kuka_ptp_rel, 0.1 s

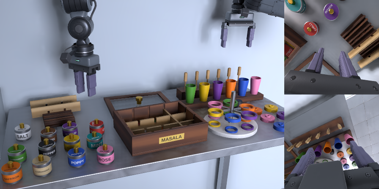R joints 10 1 -44 105 21 -112 24, 377 -5 217, 0 0 -100, 0 -100 0, 94. L joints 8 96 -74 102 -24 -5 54, 160 574 117, -1 -1 -100, 64 77 -1, 40. Torso joints 756. Base. Camera -786 469 479, 92 -8 -37, -8 -100 0

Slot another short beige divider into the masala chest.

L: PTP_REL {A1 0.24, A2 -0.85, A3 1.23, A4 -4.48, A5 -1.65, A6 3.22, A7 -5.94}
